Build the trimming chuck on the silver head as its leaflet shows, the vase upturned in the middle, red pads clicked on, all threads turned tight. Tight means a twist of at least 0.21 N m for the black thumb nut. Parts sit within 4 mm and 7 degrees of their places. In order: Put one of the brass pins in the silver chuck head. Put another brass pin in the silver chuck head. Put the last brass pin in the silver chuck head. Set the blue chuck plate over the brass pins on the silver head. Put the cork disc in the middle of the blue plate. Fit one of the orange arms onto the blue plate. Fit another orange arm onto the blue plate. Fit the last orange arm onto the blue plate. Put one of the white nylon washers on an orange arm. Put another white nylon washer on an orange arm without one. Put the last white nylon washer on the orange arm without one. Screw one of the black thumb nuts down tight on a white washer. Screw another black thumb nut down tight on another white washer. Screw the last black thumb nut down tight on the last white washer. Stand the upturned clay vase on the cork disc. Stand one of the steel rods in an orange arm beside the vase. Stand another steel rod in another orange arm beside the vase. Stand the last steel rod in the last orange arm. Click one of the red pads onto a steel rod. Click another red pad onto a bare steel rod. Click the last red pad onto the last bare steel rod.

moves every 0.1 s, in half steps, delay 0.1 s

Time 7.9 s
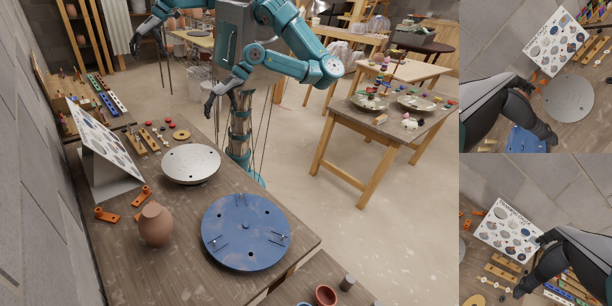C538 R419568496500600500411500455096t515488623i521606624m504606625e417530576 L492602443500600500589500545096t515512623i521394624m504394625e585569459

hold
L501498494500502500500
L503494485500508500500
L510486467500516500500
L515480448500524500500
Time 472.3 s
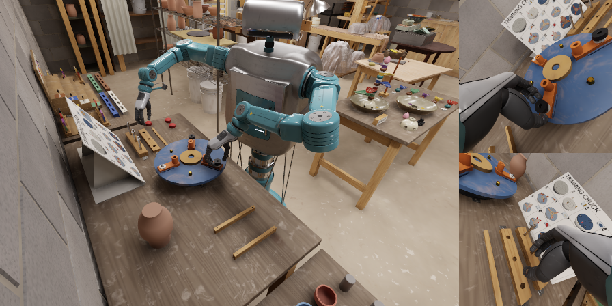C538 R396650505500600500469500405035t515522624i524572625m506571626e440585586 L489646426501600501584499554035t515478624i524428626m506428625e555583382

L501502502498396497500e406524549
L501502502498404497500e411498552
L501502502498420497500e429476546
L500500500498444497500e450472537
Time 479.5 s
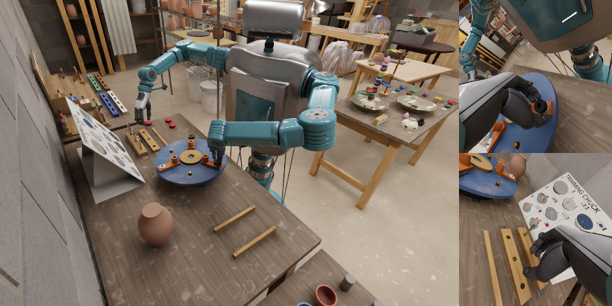C538 R396650505500600500469500405035t515522624i524572625m506571626e440585586 L489647426500600499538499408035t515478624i523428626m507427624e560579380

L501498504502416499500e529430498
L500498503502426499500
L500498503503442500500
L501500504503454500500
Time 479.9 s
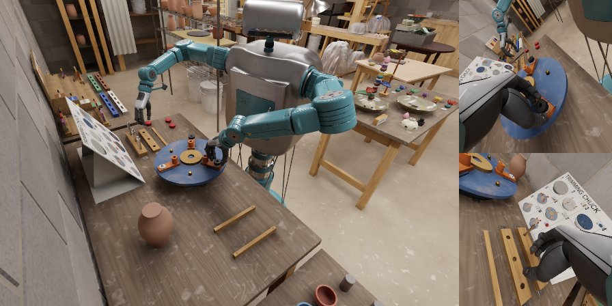C538 R396650505500600500469500405035t515522624i524572625m506571626e440585586 L489646426500600500580500440034t515478624i523428626m507429625e563563381

L502500503502460499500e493474508
L502500503500460497500e519526488
L503502500500448497500e533576474
L500502497499426498500e525598477
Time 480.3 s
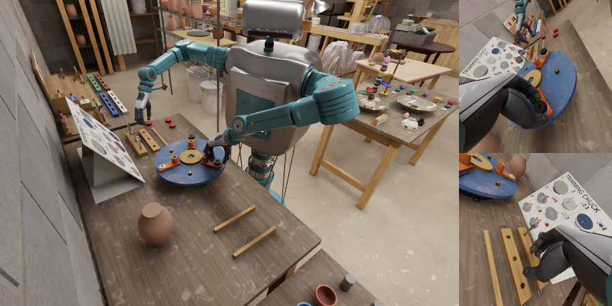C538 R396650505500600500469500405035t515522624i524572625m506571626e440585586 L490647427501600500595499468034t515478624i523428626m507429625e565566380

L499500496499404498500
L498500497498396501500e459556507
L496500498498396501500
L497500500499396498500e412530531
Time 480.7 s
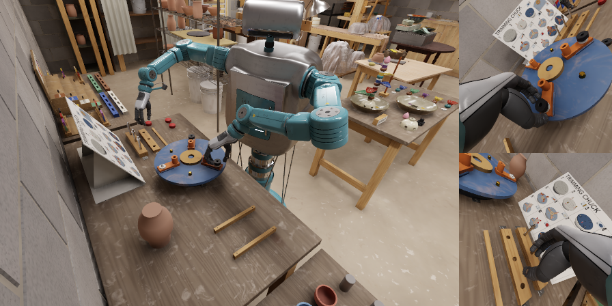C538 R396650505500600500469500405035t515522624i524572625m506571626e440585586 L490646426500600501592500538035t515478624i523428626m507428625e559580380

L500500500499396498500
L501502502498396497500e406526549
L501502502499404496500e413506551
L500500503498420497500e429490546
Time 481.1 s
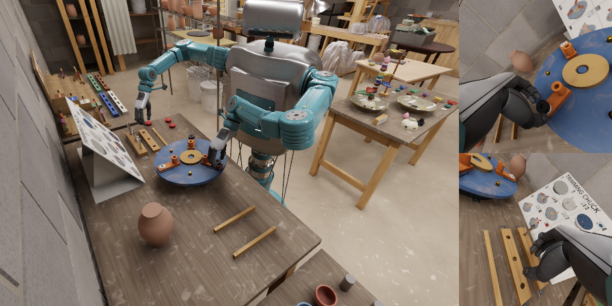C538 R396650505500600500469500405035t515522624i524572625m506571626e440585586 L489646426499600501543499590034t515478624i523428626m507428625e541585389

L501500502498444497500e452482533
L501500502499472498500
hold
L500500500
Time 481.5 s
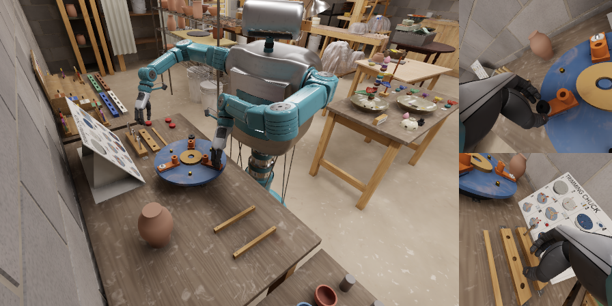C538 R396650505500600500469500405035t515522624i524572625m506571626e440586586 L490646426500600500518500598034t515478624i523428626m507428625e535583393

hold
hold
Le504518499
Le508534497
L499502498t500497500i500505499m500503500e509538498
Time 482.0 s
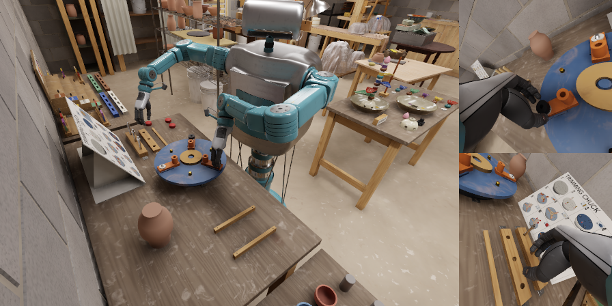C538 R396650505500600500469500405035t515522624i524572625m506571626e440585586 L490646426500600500518500598034t515478624i523428626m507428625e536586393

L499508498500502500500t500496500i500507499m500504500
L499512498499508498500t500496500m500504500
L499510498499518498500t500501500i500504500m500504500
L499502498500532500500i500503500m500504500
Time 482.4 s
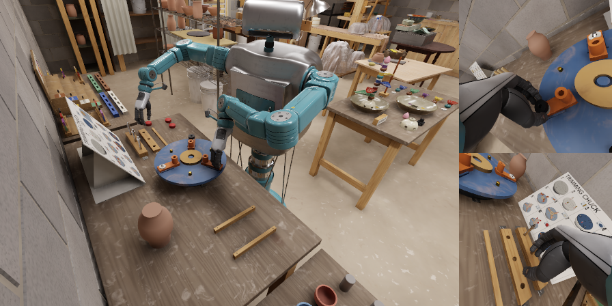C538 R396650505500600500469500405035t515522624i524572625m506571626e440585586 L489648426501600500524500597027t515476624i523435625m507433625e537589393

L499500498501556502500i500498500m500504500
L500500500501578502500m500504500e556468458
L500500500501594502500m500504500
L500498500501602502500m500504500e585464456
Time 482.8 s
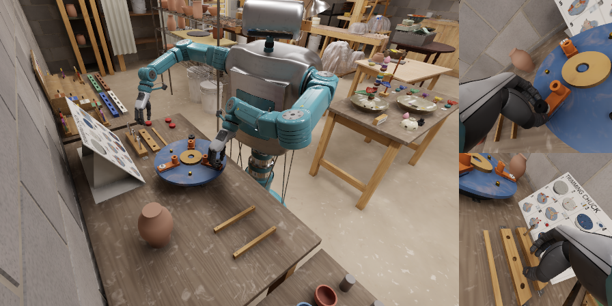C538 R396650505500600500469500405035t515522624i524572625m506571626e440585586 L489648426501600500569500572027t515477624i523433625m507438625e548583385

L501498502501604502500t500494499i500502500m500501499
L500498503501604502500t501484496i500507498m500505497e582464471
L500498503503604500500t502476493i499512497m499509496
L500498503504598502500t502478493i499512496m499509496e541446493
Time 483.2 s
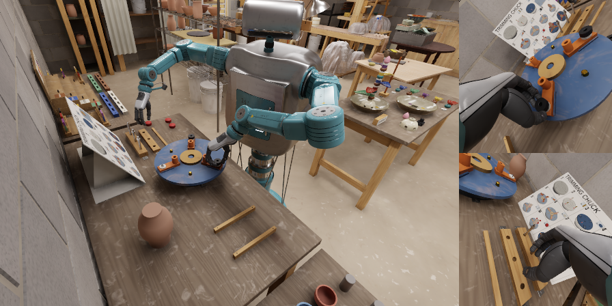C538 R396650505500600500469500405035t515522624i524572625m506571626e440585586 L489648426502600499600498504019t516471623i524433625m506441624e564575379

L500496503502578503500t501479493i498514496m499510496
L498496501502556503500t501479493i498515496
L500498503503546500500
L500496500500544500500
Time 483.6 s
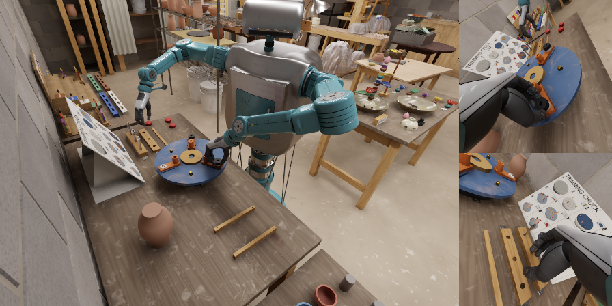C538 R396650505500600500469500405035t515522624i524572625m506571626e440585586 L489648426501600500591499458018t516470623i524433625m506442624e564565381

L499496498498544501500e494496502
L500498500500548500500e512556486
L503498500500554500500e516588482
L503498500500558500500
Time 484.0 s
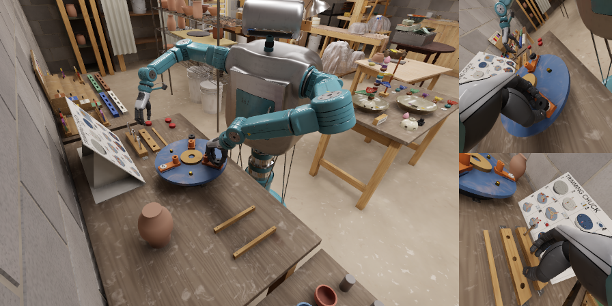C538 R396650505500600500469500405035t515522624i524572625m506571626e440585586 L489648426500600500571499430018t516470623i524433626m505442624e564572379

L504498499500568500500
L504498499500588500500
L504498499500602500500i497517495
L506498498500606500500
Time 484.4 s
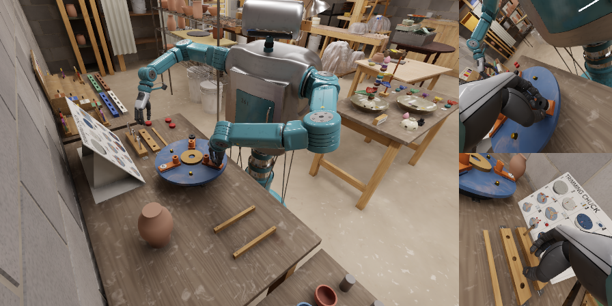C538 R396650505500600500469500405035t515522624i524572625m506571626e440585586 L488648426500600500520500402018t516469623i524432626m505441624e556584382

L508498497500588500500e431510532
L508498497499562498500
L508498494497542500500
L508498494497536500500
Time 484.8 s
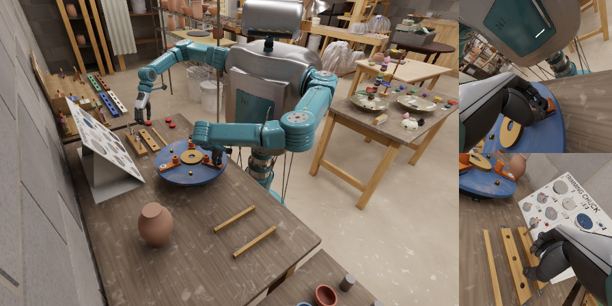C538 R396650505500600500469500405035t515522624i524572625m506571626e440585586 L488648427499600502472501404018t514469623i523432626m505440625e545587387

L509498493496536498500
L502500499500490500500
hold
hold
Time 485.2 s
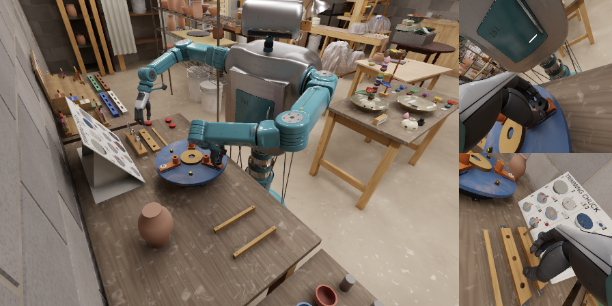C538 R396650505500600500469500405035t515522624i524572625m506571626e440585586 L488648427499600503470502405018t514469623i524433626m505441624e545588387

hold
hold
Lt503487496i499511497m500507497
L503498495497494500500t501497499i500503499m500502499
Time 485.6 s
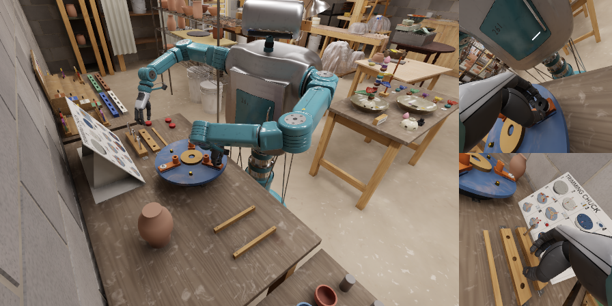C538 R396650505500600500469500405035t515522624i524572625m506571626e440585586 L488648427499600503470502405018t514469623i524433626m505441624e545588387

L505492491495482497500t500501500i500499500m500499500e517482489
L510486487493470495500t500501500i499498500m500499500
L510486487495468497500t500502500i499499500m500499499
L507492492496474498500t500503500i499499500m500501498
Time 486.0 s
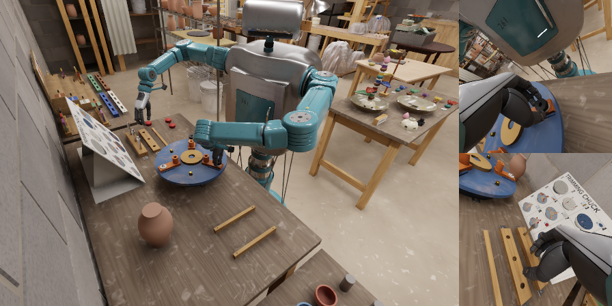C538 R396650505500600500469500405035t515522624i524572625m506571626e440585586 L489646426500600500487500401025t513471623i524429626m505433627e549585385

L503498495499486498500t500506500i500496499m501497497
Lt501506501m501496498
Li500499499m502495499
Lt501502501i500502500
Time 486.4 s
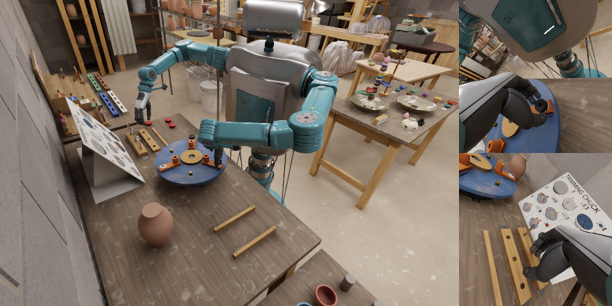C538 R396650505500600500469500405035t515522624i524572625m506571626e440585586 L490646425500600500493500400035t514477624i524426625m506429624e551585384

Lt501498501m501497501
L499506506498502501500t501495500i500504500m500498501
L499512511498506501500t501495500i500505500
L497510510500516500500t500495500i500499500
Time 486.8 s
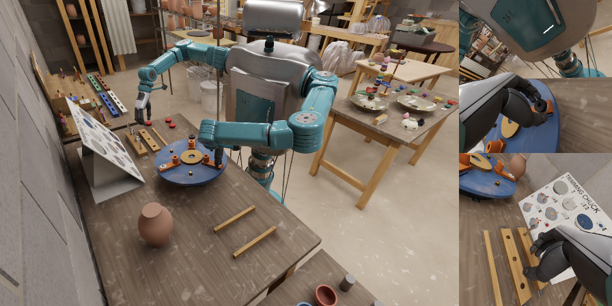C538 R396650505500600500469500405035t515522624i524572625m506571626e440585586 L490647426500600499491499400031t515474624i524430625m507426625e550585384

L498504504500530500500t500496500i500498500
L500502503500554500500t500499500e456500525
L501502502500578500500t501492498i500506499m500504499
L500500503500594500500t501482495i499512498m499509498e430496547
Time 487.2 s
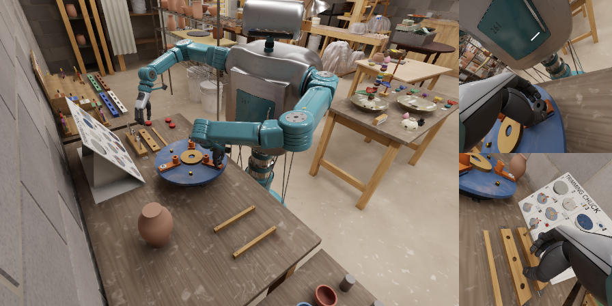C538 R396650505500600500469500405035t515522624i524572625m506571626e440585586 L489648427500600499456499410029t516472624i524429625m507427625e542586389

L500500503500598500500t502475491i499514497m499512497
L500500503500586500500
L500500503500566500500t501477491i498513496m500509497e462492532
L501498502500538500500
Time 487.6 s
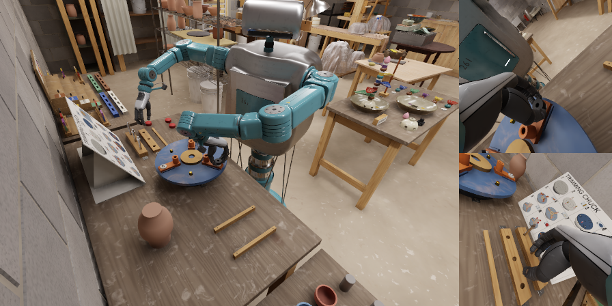C538 R396650505500600500469500405035t515522624i524572625m506571626e440585586 L489648427500600500413500451021t517468624i524433625m506432624e531585398

hold
hold
L501500502500498500500t501482494i499510498m500506498
L501498502500494500500t500494498i500503499m500502499
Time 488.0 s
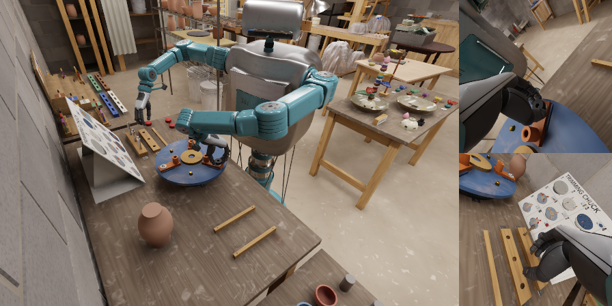C538 R396650505500600500469500405035t515522624i524572625m506571626e440585586 L489648427500600500410500456021t516469624i523433625m506432624e530585399

L503492500500482500500t500501500i500499500m500499500
L503488500499466498500t500501500i500499500m500499500
L503490500499442498500t500501500i500498500m500498500
L500496500500420500500t501501500i500497500m500497500e550500460
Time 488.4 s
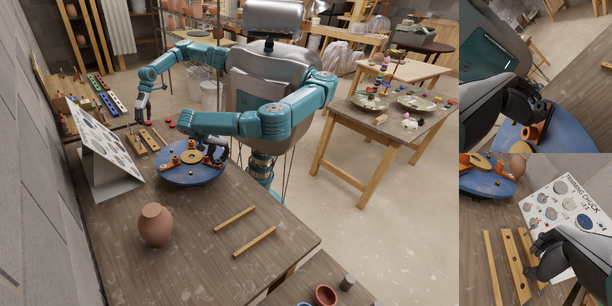C538 R396650505500600500469500405035t515522624i524572625m506571626e440585586 L489646427500600499424500436026t516472624i524431625m506430624e534585395

L500498497500406500500t501501500
L500498497500398500500i500499500m500501500e577496449
L500500500500394500500t499504500
L500500500500396500500t499505500m500501501e583488457
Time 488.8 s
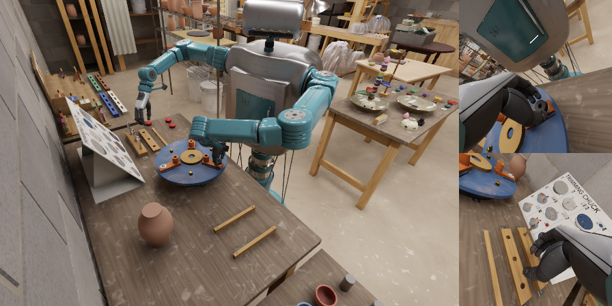C538 R396650505500600500469500405035t515522624i524572625m506571626e440585586 L489646427500600498485498401029t516473624i524429625m506429624e549585385

L500500500501414502500
L500500500501432502500m501499501
L503508500503448500500i500499500
L503514500501460502500e527490492
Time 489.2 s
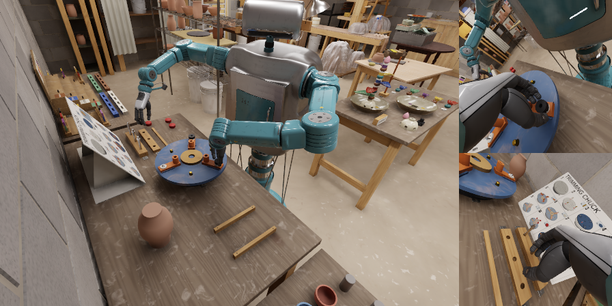C538 R396650505500600500469500405035t515522624i524572625m506571626e440585586 L490647427500600499537499407033t516477624i524429625m507429625e561582380

L503512500500478500500
L500504500500492500500
hold
hold
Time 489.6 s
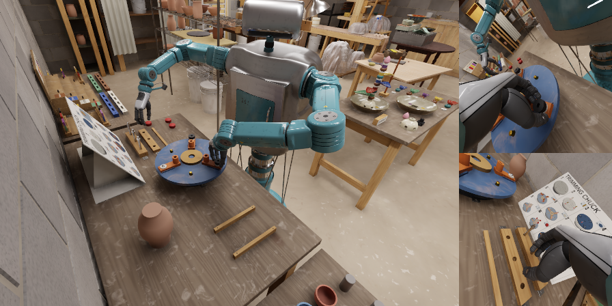C538 R396650505500600500469500405035t515522624i524572625m506571626e440585586 L490649427500600499547499412034t516477624i524428625m507429625e562581380

L501498502t499497500i500502500m500503500
L501498504503500500500t499495500i500504500m500505500
Lm500505500
Lt500496500i500504500m500506500
Lt500501500i500504500m500506500
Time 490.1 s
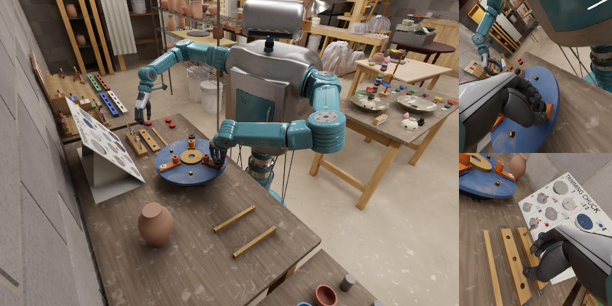C538 R396650505500600500469500405035t515522624i524572625m506571626e440585586 L490648428500600500547500412026t515474624i524432625m507433626e563581380

Li500504500m500500499
Li500504500
Li500504500
L500500500t501487497i499505499m499508498
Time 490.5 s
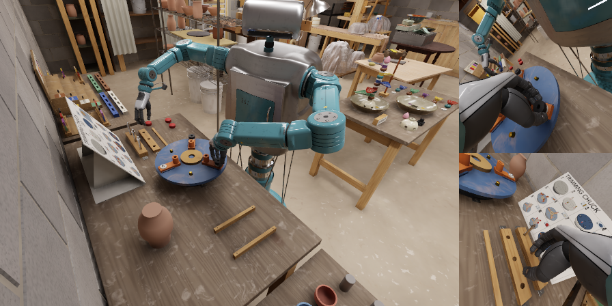C538 R396650505500600500469500405035t515522624i524572625m506571626e440585586 L490648428500600500547500412026t515475624i524435626m507433625e562581380

Lt502477493i498509497m499513496
L500500500500504500500t502477493i498510496
L500500500500516500500t502476492i498511496m500512495
L500500500498528501500
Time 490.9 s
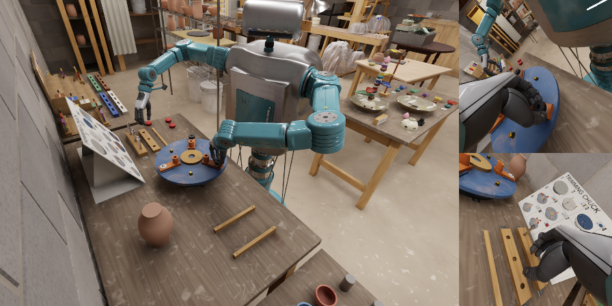C538 R396650505500600500469500405035t515522624i524572625m506571626e440585586 L490648428500600500542500409021t515473624i524437625m506436625e562582380

L500500500498536501500
L500500500500538500500
L500500500500536500500e470506511
L500500500500536500500
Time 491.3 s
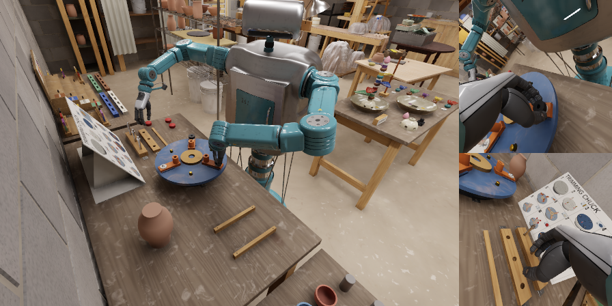C538 R396650505500600500469500405035t515522624i524572625m506571626e440585586 L490648428500600500518500402021t515473624i523437625m507436625e557585382

L500500500500536500500
L499500498500536500500
L499500498498536501500
L500500500498536501500
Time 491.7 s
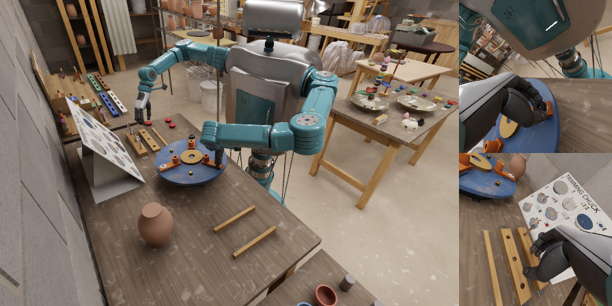C538 R396650505500600500469500405035t515522624i524572625m506571626e440585586 L490648428500600500491500400021t516472624i524436625m507436625e551586384

L500500500500538500500e467498516
L500500500500538500500
L500500500500536500500
L499500498500536500500
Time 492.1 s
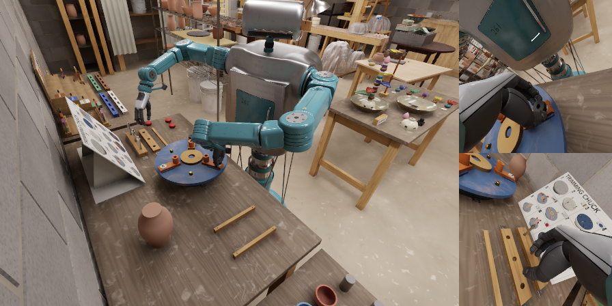C538 R396650505500600500469500405035t515522624i524572625m506571626e440585586 L490648428500600501464500407021t515473624i524436625m507436625e544587388

L499500498498536501500
L500500500498536501500e474494518
L500500500500536500500t501476492m499513495
L499502498500538500500t500477493i499510497
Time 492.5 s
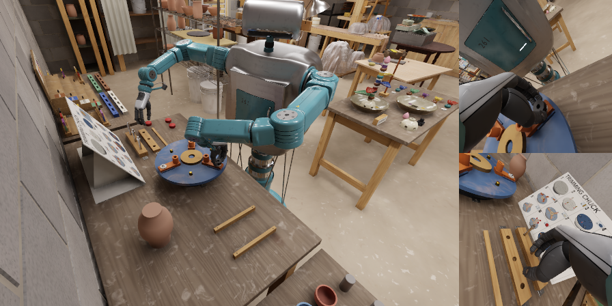C538 R396650505500600500469500405035t515522624i524572625m506571626e440585586 L490648427500600501441500419021t515472624i524436625m507436625e538586392

L497502500498538501500m499512495
L498502501498536501500
L498502501500536500500t501474491i498512496m499514494e476492519
L498502501500534500500t501471489i497514495m499515493
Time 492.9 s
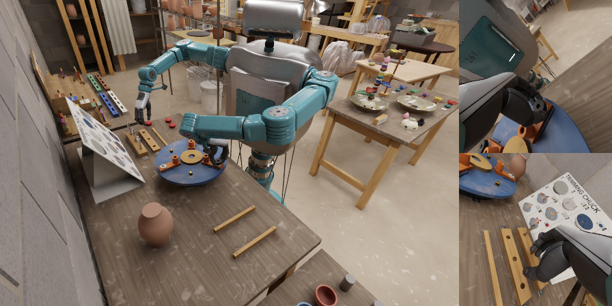C538 R396650505500600500469500405035t515522624i524572625m506571626e440585586 L490648427500600501421500438021t515472624i524436625m506436625e533586396

L498502501498522501500t502468487i497515495m499517493
hold
Lm500517492
hold
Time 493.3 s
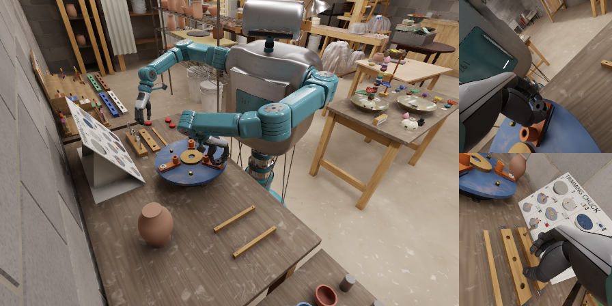C538 R396650505500600500469500405035t515522624i524572625m506571626e440585586 L490648427500600500416500446020t515472624i524436625m506436625e532585397

Lt501476491i498512496m500513494
L499502498500496500500t500491498i499504499m499505499
L500500500500492500500t500501500i500499500m499500500
L498492501500480500500t500501500i500499500m499499500
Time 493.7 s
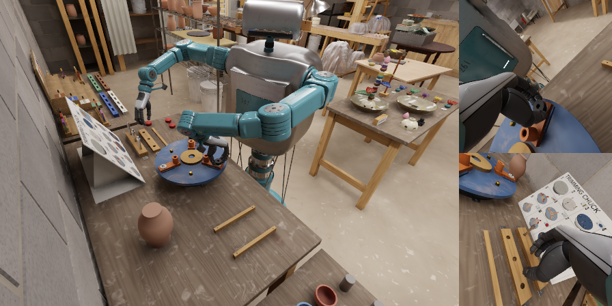C538 R396650505500600500469500405035t515522624i524572625m506571626e440585586 L490648427500600500417500444023t515473624i524435625m506435626e532585397

L498486504500466500500t500501500i500498500m499499500
L498488504500444500500t500501500i500498500m499498500
L498494501502422499500t500505500i500495500m500495500e552498462
L500500497502408499500m501495500
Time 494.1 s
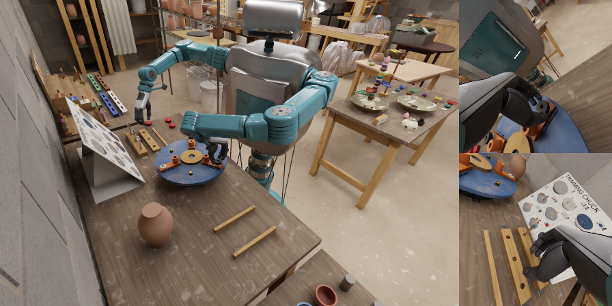C538 R396650505500600500469500405035t515522624i524572625m506571626e440585586 L489646428500600500444500417029t515476624i524432625m505432626e539585391

L500500497502402499500t500503500
L502500499502398499500e584492454
L502500499502396499500m500499500
L500498500502396499500
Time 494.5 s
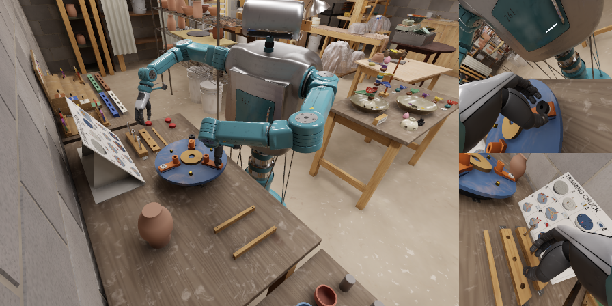C538 R396650505500600500469500405035t515522624i524572625m506571626e440585586 L489646428500600499514499401035t515479624i524428625m506429626e555584382

L501498502502400499500t500499500e565460479
L501498502500416500500e543440489
L501500502501434502500e522434498
L500502500501442502500
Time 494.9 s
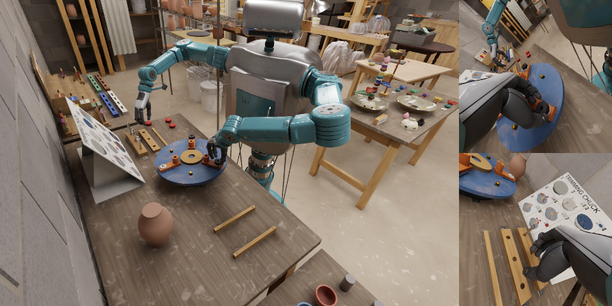C538 R396650505500600500469500405035t515522624i524572625m506571626e440585586 L489646428500600500569500428034t515478624i524428625m506429626e564573379

L502502499502444499500e504450505
L503502500500446497500e509496498
L501504502500446497500e515544490
L499504498500442497500
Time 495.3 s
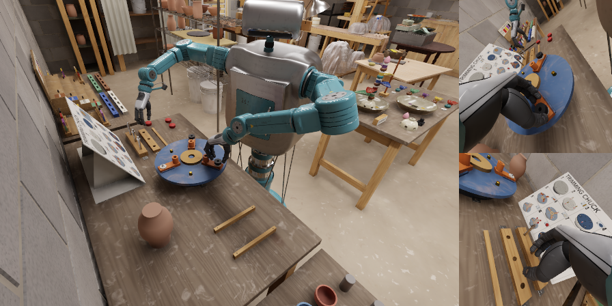C538 R396650505500600500469500405035t515522624i524572625m506571626e440585586 L490646428500600500592500460034t515478624i524428625m506429625e567571379

L500504497500428497500m500499500
L499500498499412498500
L499500498499400498500
L499500498499396498500
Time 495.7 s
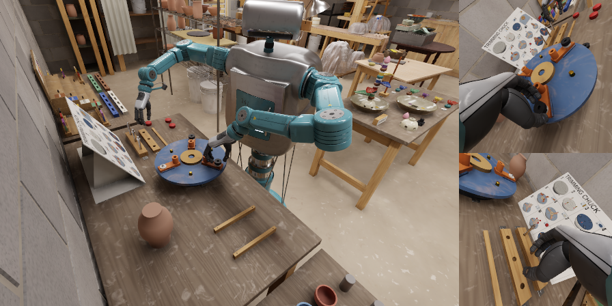C538 R396649505500600500469500405035t515522624i524572625m506571626e440586586 L490646428501600501598499519034t515478624i524428625m506428625e563581379

L499502498499396498500e415536534
L500500500497396500500
L501500502499410498500e418526544
L501502502498428497500e433504538
